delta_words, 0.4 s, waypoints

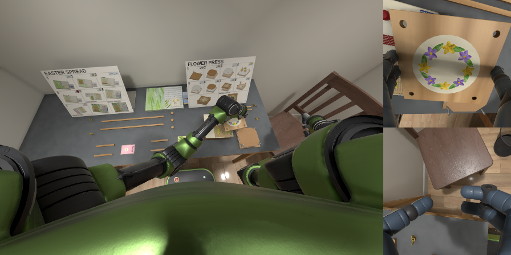R 623 640 289, 39 88 27, 21 20 -96, 34, tips 0 -26 130, 12 25 130, -12 24 130. L 253 684 366, 12 98 15, 97 -15 17, 125, tips 0 71 145, 12 -72 146, -12 -72 146. Base. Camera 781, 0 91 41, 100 0 0

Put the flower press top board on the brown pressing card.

R right 0 tipaway 0t500500500i500499500m500500500 L right 98 down 27 near 21 tipnear 8 cw 5 tipleft 7 close 15t500484504i500514503m500513504 B500500500
